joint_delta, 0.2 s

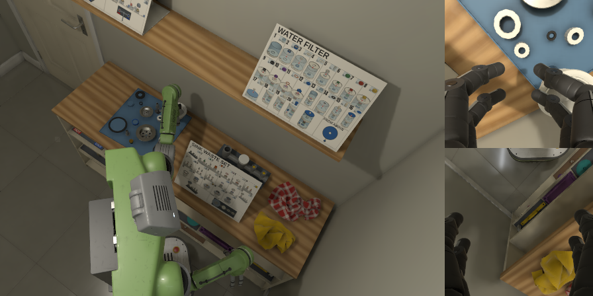R joints -11 -54 94 78 106 164 27, 362 -140 191, 0 0 -100, 0 100 0, 126, tips 18 -74 147, 18 74 147, -18 74 147, -18 -74 147. L joints 76 14 50 48 119 149 -38, 203 686 165, 0 -1 -100, -15 99 -1, 33, tips 19 24 146, 18 -25 147, -18 -24 146, -18 25 146. Torso joints 769. Base. Camera 90 -315 1775, 19 43 -88, 97 -20 12

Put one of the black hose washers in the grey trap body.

R499500500499499500500500i500500500m500500500 L545568381518562419608499t500500500i500500500m500500500r500500500 B500500500
